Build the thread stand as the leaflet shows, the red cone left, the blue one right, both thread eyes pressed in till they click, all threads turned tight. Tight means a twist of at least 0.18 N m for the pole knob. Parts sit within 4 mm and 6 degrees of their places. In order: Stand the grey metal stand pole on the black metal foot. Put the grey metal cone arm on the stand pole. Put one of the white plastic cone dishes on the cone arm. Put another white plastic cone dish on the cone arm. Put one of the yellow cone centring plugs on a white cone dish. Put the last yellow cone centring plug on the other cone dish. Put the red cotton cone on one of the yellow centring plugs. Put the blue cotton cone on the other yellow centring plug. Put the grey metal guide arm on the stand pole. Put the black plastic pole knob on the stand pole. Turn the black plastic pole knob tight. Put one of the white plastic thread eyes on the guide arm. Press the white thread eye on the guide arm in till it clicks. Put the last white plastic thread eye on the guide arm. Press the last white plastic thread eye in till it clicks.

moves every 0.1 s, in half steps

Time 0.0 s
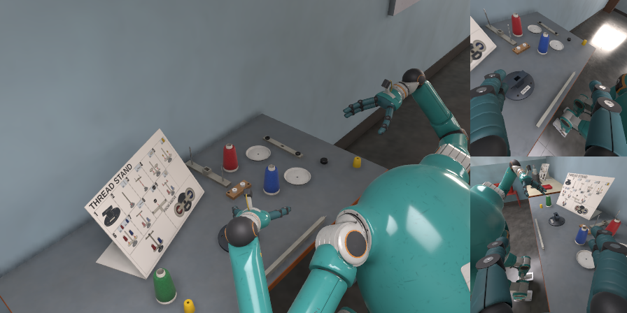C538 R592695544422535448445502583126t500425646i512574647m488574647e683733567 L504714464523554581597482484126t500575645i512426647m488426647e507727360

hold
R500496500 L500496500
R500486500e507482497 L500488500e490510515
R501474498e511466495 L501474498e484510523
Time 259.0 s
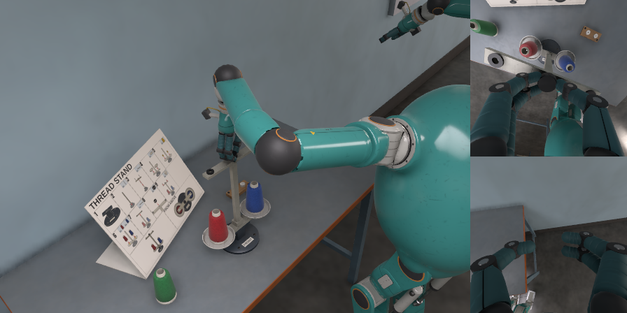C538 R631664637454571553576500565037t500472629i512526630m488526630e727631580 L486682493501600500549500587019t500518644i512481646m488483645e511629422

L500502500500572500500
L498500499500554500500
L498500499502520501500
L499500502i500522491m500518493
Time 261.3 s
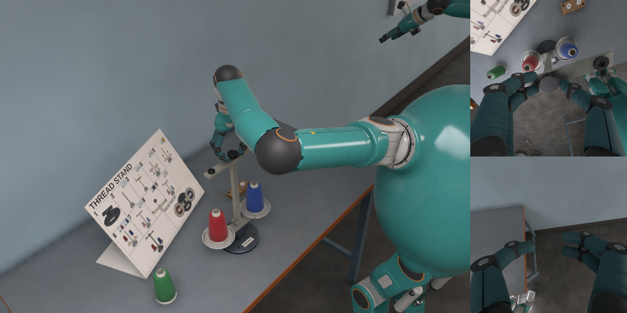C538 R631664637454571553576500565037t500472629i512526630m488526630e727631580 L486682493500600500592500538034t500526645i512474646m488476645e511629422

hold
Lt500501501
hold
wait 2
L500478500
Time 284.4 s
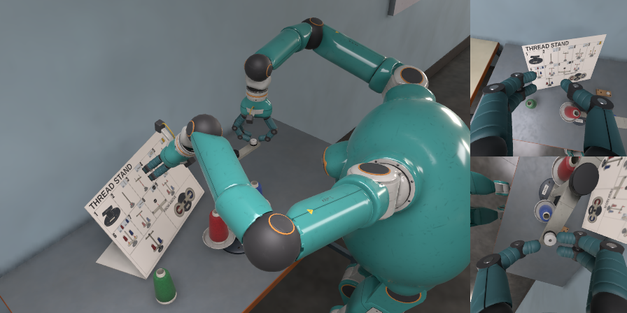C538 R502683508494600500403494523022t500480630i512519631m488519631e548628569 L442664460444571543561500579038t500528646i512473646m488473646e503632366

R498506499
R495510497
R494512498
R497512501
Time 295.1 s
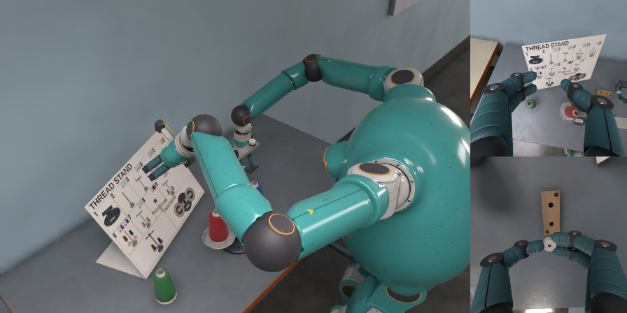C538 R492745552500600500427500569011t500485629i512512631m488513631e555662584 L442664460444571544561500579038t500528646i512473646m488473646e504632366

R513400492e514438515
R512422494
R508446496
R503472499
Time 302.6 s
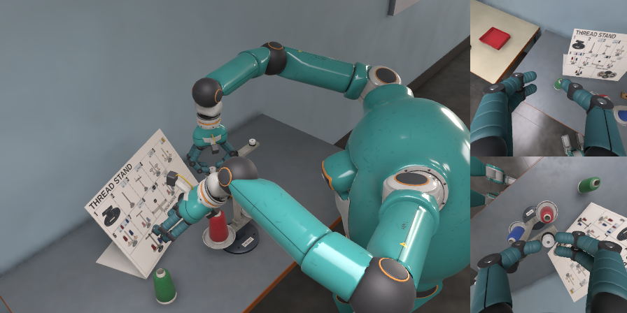C538 R471683476499600500404499472018t500481629i512517631m488517631e515632537 L452664412433571524533500594038t500528646i512473646m488473646e540632341

hold
hold
hold
Rt500506500i500495500m500495500
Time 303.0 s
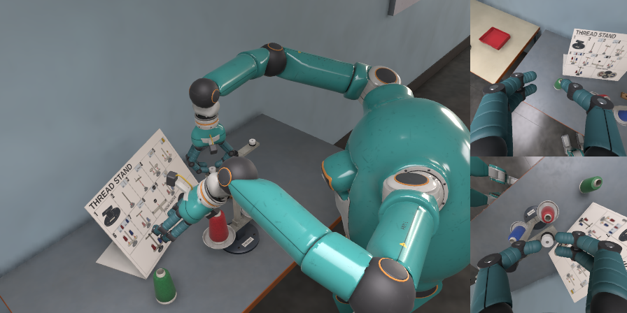C538 R471683476500600500404500472018t500481629i512517631m488517631e515632536 L452664412433571524533500594038t500528646i512473646m488473646e540632341

R500500500
Ri500495500m500495500
Rt500503500i500495500m500495500
Rt500503500i500495500m500495500
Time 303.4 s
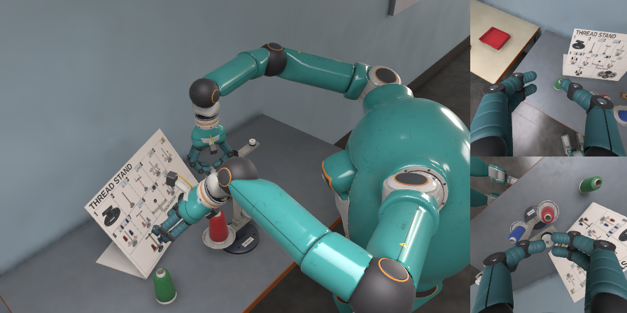C538 R471683475500600500404500472006t500487629i512511631m488511631e515632536 L452664412434571524533500594038t500528646i512473646m488473646e540632341

Rt500503500i500495500m500495500
Rt500504500i500495500m500495500
Rt500504500i500496500m500496500
Rt500504500i500497500
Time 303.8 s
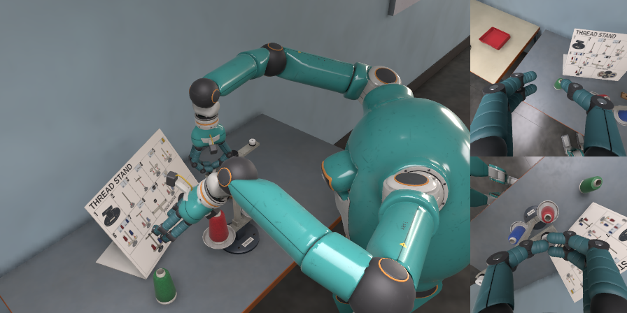C538 R471683475500600500404500472000t500492630i512505631m488505631e515632536 L452664412434571524533500594038t500528646i512473646m488473646e540632341

Rt500501499i500498499m500498499
R500502500t500506496i500494497m500494497
R500508500t500511491i500489493m500489493
R498512499t500515489i500487491m500487491
R497512498t500510493i500491494m500491494
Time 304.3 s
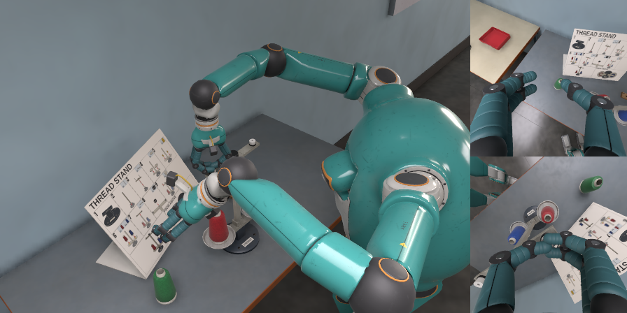C538 R471684475500600500404500472000t500497626i512501628m488501628e515633536 L452664412434571524533500594038t500528646i512473646m488473646e540632341

R495512497t500505498i500496498m500496498
R492512497t500501500i500499500m500500501
R494516498t500497502i500502502m500502502
R497520501t500503498i500497499m500497499
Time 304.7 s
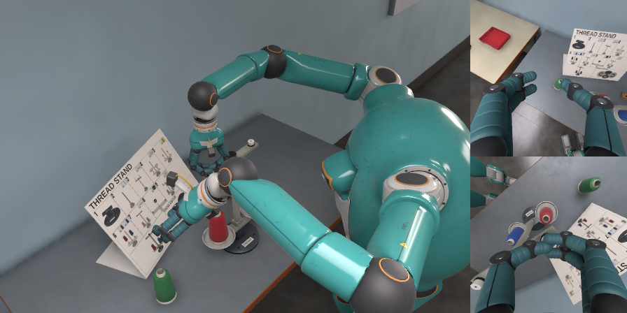C538 R470684474499600499404499472000t500496626i512502628m488501628e514634535 L452664412434571524533500594038t500528646i512473646m488473646e540632341

R501524503t500509494i500492495m500492495
R501528503t500513492i500489494m500489494
R502528504
R502526504i500491496
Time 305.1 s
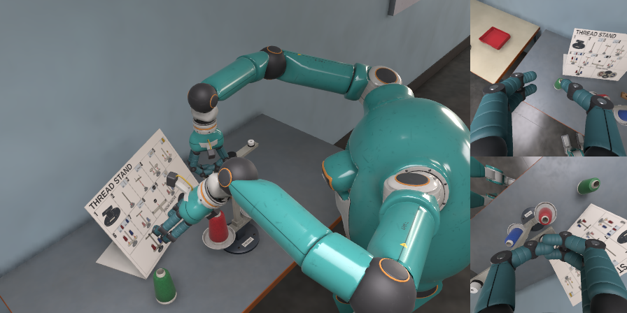C538 R469685474499600499404498472000t500498624i512500626m488500626e514634535 L452665412434571524533500594038t500528646i512473646m488473646e540632341

Rm500491497
R503526507t500509495
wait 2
R503514507e501498503
R503502507
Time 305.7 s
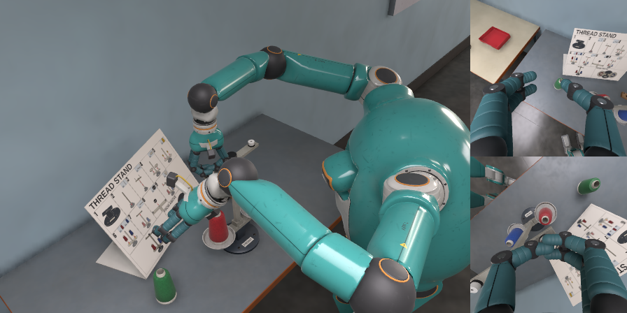C538 R469685474499600499404499472000t500499624i512500626m488500626e514634534 L452665412434571524533500594038t500528646i512473646m488473646e540632341

R504494505
R507486505m500492496
Rt500503497i500498498m500498498
R502494501t500491502i500510501m500510501
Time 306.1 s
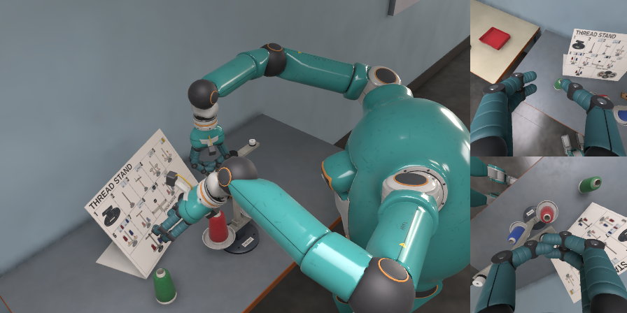C538 R470683475500600500404500472000t500498626i512500628m488500628e515632535 L452664412433571524533500594038t500528646i512473646m488473646e540632341

R500500500t500483504i500516503m500513502
Rt500483504i500514502m500517503
Ri500512502
hold
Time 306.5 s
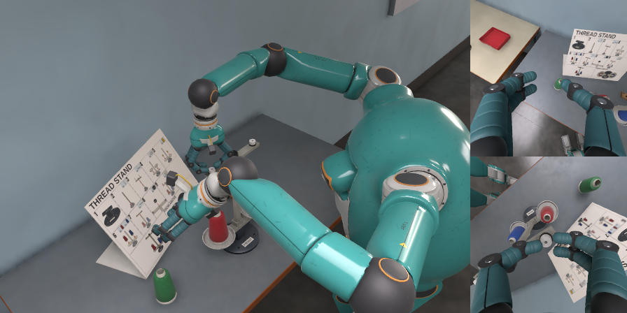C538 R470683475500600500404500472017t500481630i512515630m488516631e515632535 L452664412433571524533500594038t500528646i512473646m488473646e540632341

hold
hold
hold
hold
R502502501498500506500
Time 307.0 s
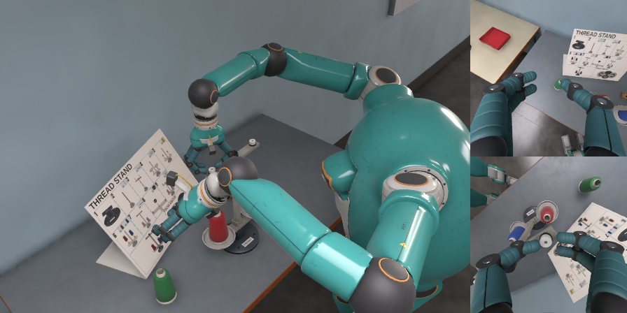C538 R470683475500600500404500472022t500479630i512519631m488519631e515632535 L452664412433571524533500594038t500528646i512473646m488473646e540632341

R504504501496500512500
R506502502499500509500
hold
hold
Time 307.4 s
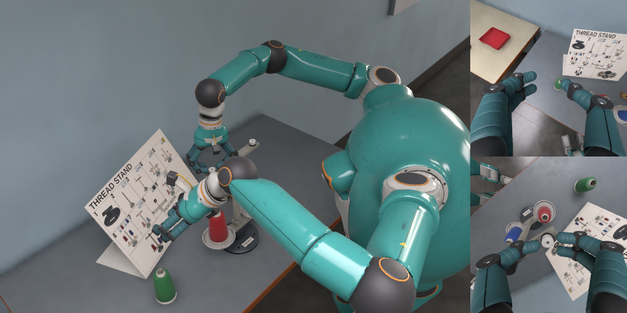C538 R471683475494600499404494472022t500479630i512519631m488519631e515631538 L452664412433571524533500594038t500528646i512473646m488473646e540632341

hold
hold
hold
R502506501
R502510501
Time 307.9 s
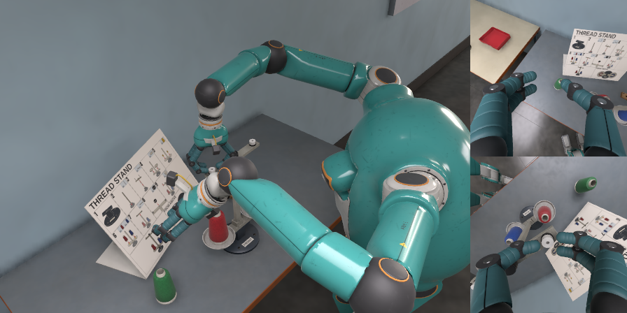C538 R471683475494600499404494472022t500479630i512519631m488519631e515632539 L452664412433571524533500594038t500528646i512473646m488473646e540632341

R502514501
R502512501
R500508500
hold
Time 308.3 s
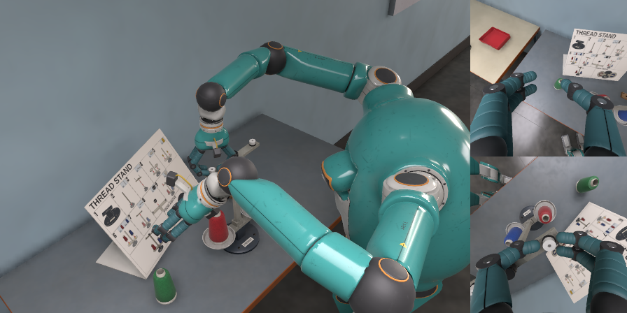C538 R471686475494600499404494472022t500479630i512519631m488519631e515633539 L452664412433571524533500594038t500528646i512473646m488473646e540632341

Rt500506500i500496500m500495500
Rt500507500i500495500
Ri500495500m500495500
Rt500504500i500495500m500494500
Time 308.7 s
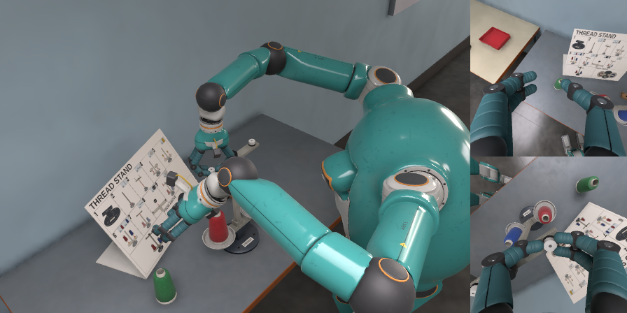C538 R471686475494600499404494472013t500485630i512515631m488515631e515633539 L452664412433571524533500594038t500528646i512473646m488473646e540632341

Rt500498499i500495500m500499499
Ri500495500m500500499
Rt500501498i500500499m500498498
Rt500504498i500500498m500496498
Rt500503499i500501499m500497499
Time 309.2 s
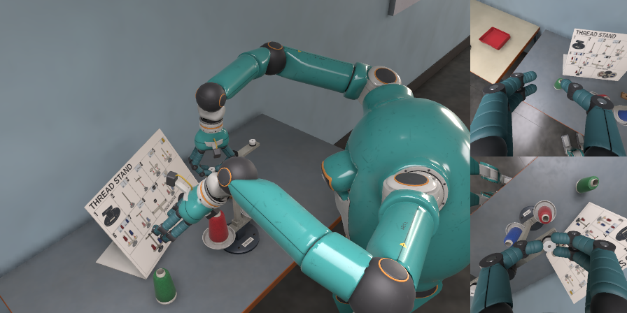C538 R471686475494600499404494472011t500484629i512512630m488514630e515633539 L452664412434571524533500594038t500528646i512473646m488473646e540632341

hold
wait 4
R500496500
R500494500
R500494500i500499500m500497499
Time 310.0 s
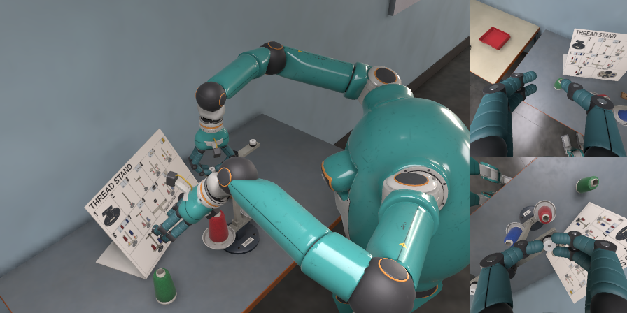C538 R471685475494600499404494472011t500484630i512512630m488513631e515633539 L452664412434571524533500594038t500528646i512473646m488473646e540632341

Rt500503499
Rm500497499
hold
Rt500503498m500496498
Ri500499500
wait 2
Rt500502499m500498499
Rt500500501i500501500m500499500
Rt500498500i500502500m500502500
Rt500497500i500504500m500503500
Rt500496500i500505500m500504500
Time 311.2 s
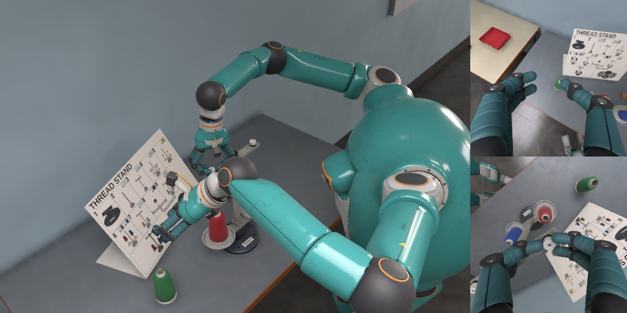C538 R471685475494600499404494472013t500483630i512512630m488515631e515632539 L452664412433571524533500594038t500528646i512473646m488473646e540632341

Rt500495499i500507500m500506499
hold
Rt500498500
Rm500501500
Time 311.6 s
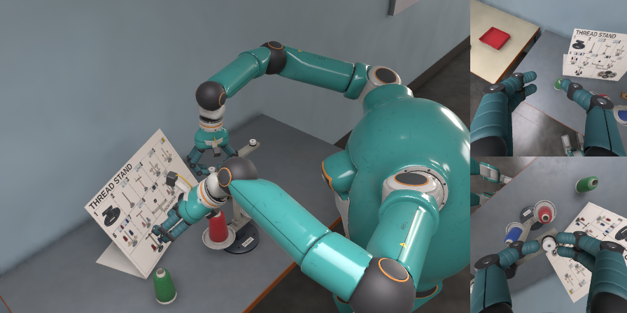C538 R471685475494600499404494472024t500478630i512519630m488520630e515632539 L452664412434571524533500594038t500528646i512473646m488473646e540632341

hold
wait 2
R500476500
R501452503497502501500
R500434517494514498500
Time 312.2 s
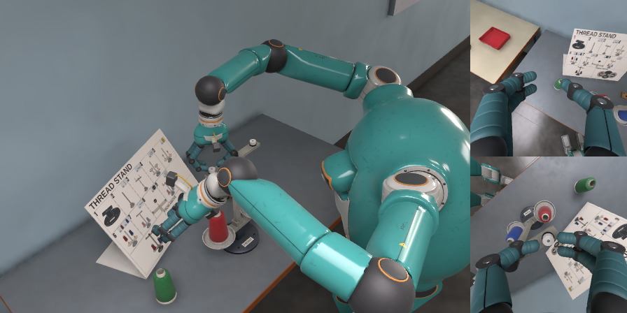C538 R471680476494600498404493472024t500478630i512519630m488520630e516630539 L452664412434571524533500594038t500528646i512473646m488473646e540632341

R499430536488526496500e517468531
R499438558481540496500
R498454574478550497500
R499468582475556497500
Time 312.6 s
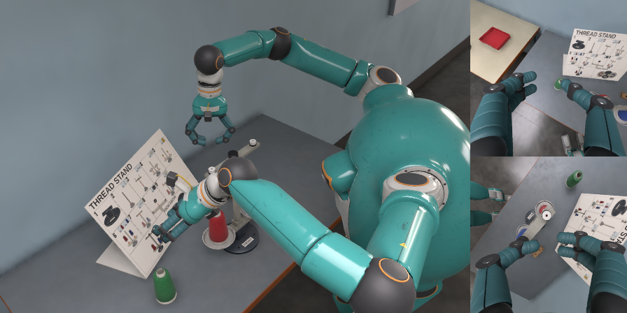C538 R471667486494599487400494501024t500478630i512519630m488520630e521626551 L452664412434571524533500594038t500528646i512473646m488473646e540632341

R500474585476556500500
R501480586476554503500
R501484586475554507500e558500591
R500488588476554510500
